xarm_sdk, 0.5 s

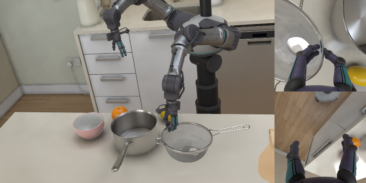R 386 -146 218, 0 0 -100, 0 100 0, 83, tips 0 -50 96, 8 49 97, -8 49 97. L 458 330 78, 25 8 -97, 6 -100 -7, 3, tips 0 8 96, 8 -6 97, -8 -6 97. Camera 990 1201 851, -38 -78 -50, -84 51 -15
right.set_servo_cartesian([386.1, -146.3, 217.7, 180.0, 0.0, -179.9])
right.set_gripper_position(850)
right.move_thumb(0.0, -49.8, 96.1)
right.move_index(7.6, 49.0, 96.9)
right.move_middle(-7.6, 49.0, 96.9)
left.set_servo_cartesian([457.8, 330.5, 78.1, -175.7, -14.5, 2.1])
left.set_gripper_position(27)
left.move_thumb(0.0, 7.6, 95.6)
left.move_index(7.6, -6.2, 96.7)
left.move_middle(-7.6, -6.5, 96.7)

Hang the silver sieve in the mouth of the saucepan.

right.set_servo_cartesian([386.1, -146.2, 217.7, 180.0, 0.1, -179.9])
left.set_servo_cartesian([447.5, 332.7, 104.3, -176.8, -15.3, 1.9])
left.set_gripper_position(360)
left.move_thumb(0.0, 25.1, 95.8)
left.move_index(7.6, -23.8, 96.6)
left.move_middle(-7.6, -24.1, 96.7)
